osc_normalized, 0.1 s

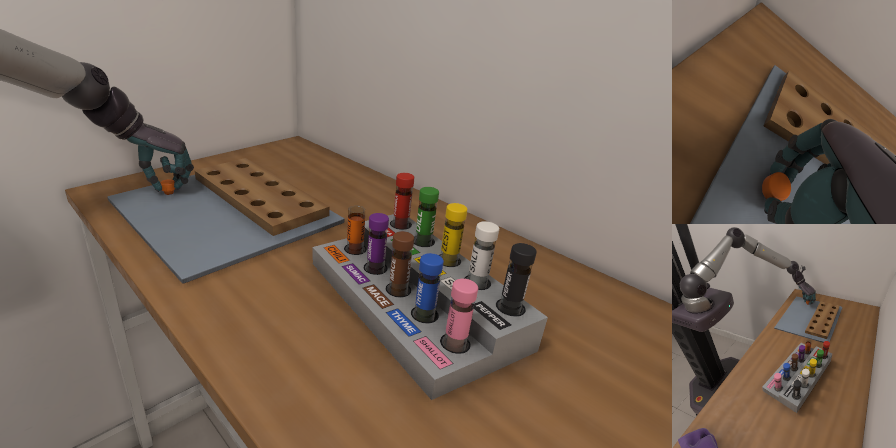R 499 459 33, 0 0 -100, 99 -10 0, 20, tips 15 27 124, 24 62 125, 7 61 125, -10 40 61, -21 39 56. Base. Camera 184 -438 435, 57 67 -48, 77 -64 2

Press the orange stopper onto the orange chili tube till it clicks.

[0.020, -0.046, 0.056, 0.000, 0.000, 0.000, 0.90, 0.006, 0.006, 0.000, 0.000, 0.000, 0.000, -0.003, -0.007, -0.006, 0.001, -0.001, -0.016, 0.000, 0.000, 0.000, 0.000, 0.000, 0.000]
